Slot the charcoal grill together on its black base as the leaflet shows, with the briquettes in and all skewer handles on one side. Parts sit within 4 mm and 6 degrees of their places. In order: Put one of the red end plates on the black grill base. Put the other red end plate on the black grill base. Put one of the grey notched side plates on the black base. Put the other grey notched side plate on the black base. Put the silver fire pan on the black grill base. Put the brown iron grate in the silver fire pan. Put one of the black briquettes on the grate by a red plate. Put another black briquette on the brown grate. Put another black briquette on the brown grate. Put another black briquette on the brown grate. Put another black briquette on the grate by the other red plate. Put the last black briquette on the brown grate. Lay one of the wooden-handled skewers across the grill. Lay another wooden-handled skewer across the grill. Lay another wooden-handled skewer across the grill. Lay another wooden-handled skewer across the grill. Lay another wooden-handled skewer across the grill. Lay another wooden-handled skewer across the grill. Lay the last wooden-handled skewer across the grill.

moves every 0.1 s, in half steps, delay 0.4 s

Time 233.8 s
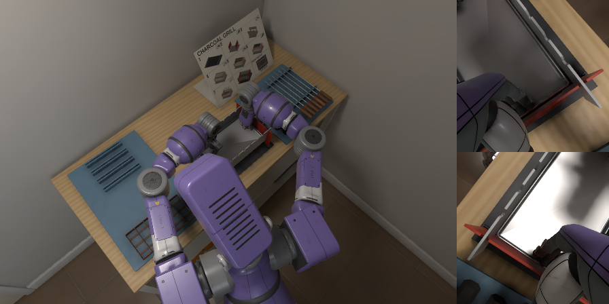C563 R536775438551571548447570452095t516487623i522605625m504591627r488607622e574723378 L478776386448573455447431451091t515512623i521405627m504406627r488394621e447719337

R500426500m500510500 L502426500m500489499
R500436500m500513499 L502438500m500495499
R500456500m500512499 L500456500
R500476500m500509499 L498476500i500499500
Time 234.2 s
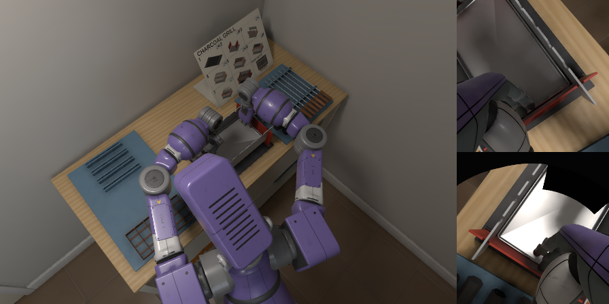C563 R536764438552570549447571453095t516488623i521606624m504589627r488607622e573718378 L478765386447572455447431451096t515512623i521399626m504402626r488393621e448712337

L500490500
hold
hold
hold
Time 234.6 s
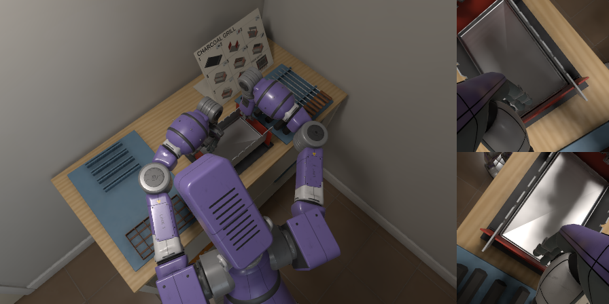C563 R536753438552570549447571454096t516488623i521606624m504603626r488607622e572714378 L478754386447572455447431451096t515512623i521395624m504394625r488393621e449708337

hold
Li501500500r500516502
Li502500500m501500500r500547492
Li502500500m502500500r502563463
Li502499500r502546445
Lr502518455
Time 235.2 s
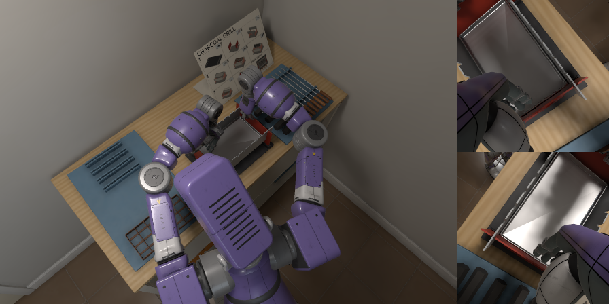C563 R536752438552570549447571454096t516488623i521606624m504606626r488607622e572714378 L478753386447572455447430451096t515512623i521394624m504394625r488394621e449708337

Lr501503483
Lr500500495
hold
hold
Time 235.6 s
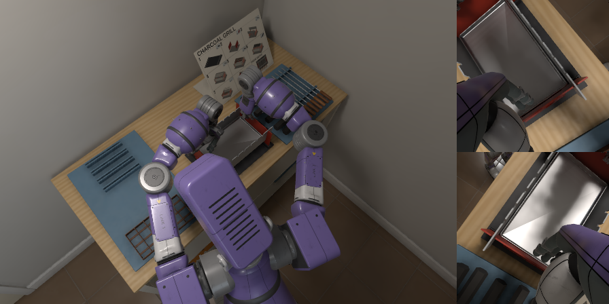C563 R536752438552570549447571454096t516488623i521606624m504606626r488607622e572714378 L478753386447572455447430451096t515512623i523395625m506394625r490460577e449708337

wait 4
R503496490496506502500 L488504485504500496500t500493501i500506501m500503500
R508494477494514505500 L477508468507500491500t500487501i500511501m500509500
R512490463493522509500 L460512444513500485500t500485501i500514501m500512500e393504452
R515490450489526513500e543498492 L450516427516500480500t500487500i500512500m500512500
